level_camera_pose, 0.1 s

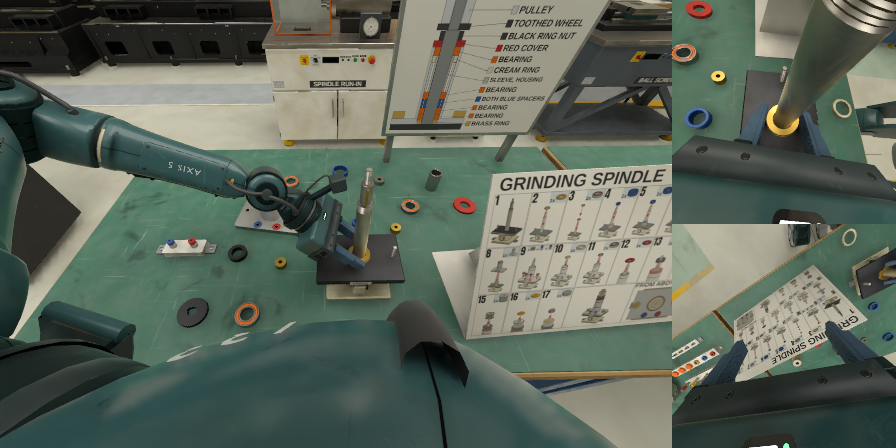R 388 112 188, 0 100 0, -97 0 26, 110. L 43 415 280, 73 67 -12, -15 -1 -99, 44. Base. Head 15 50. Camera 503, 0 77 64, 100 0 0
R597528297500600500403500526110 L511604320573567488485499401044 B500500500 E500500

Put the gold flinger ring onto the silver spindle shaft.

L511604320573567488485499401059
